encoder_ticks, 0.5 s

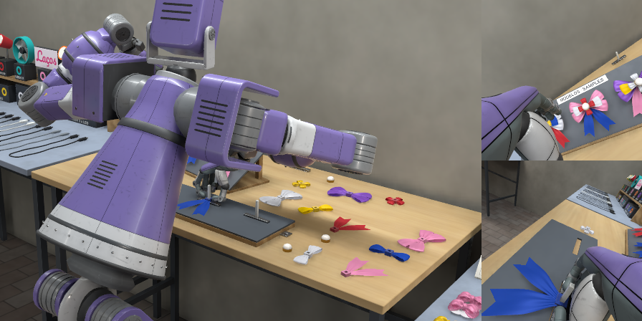R joints 102 27 -94 120 79 -50 4, 302 82 20, -23 0 -97, 0 100 0, 14, tips 17 26 107, 17 67 108, 7 44 74, -10 40 66. L joints 27 72 43 129 80 -99 26, 388 381 249, 0 0 -100, -100 0 0, 96, tips 15 12 123, 21 -106 124, 4 -106 125, -13 -107 122. Torso joints 367. Base. Camera -953 -992 690, 75 58 -32, 62 -79 3
3206,2360,974,3410,2951,1485,2093,14,17,26,107,17,67,108,7,44,74,-10,40,66,2353,2867,2541,3517,2958,921,2345,96,15,12,123,21,-106,124,4,-106,125,-13,-107,122,367,0,0,2048

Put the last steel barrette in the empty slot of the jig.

3248,2363,995,3433,2993,1466,2113,7,17,30,106,18,63,107,7,44,74,-10,40,66,2351,2864,2540,3518,2955,921,2344,96,15,12,123,21,-106,124,4,-106,125,-13,-107,122,368,0,0,2048
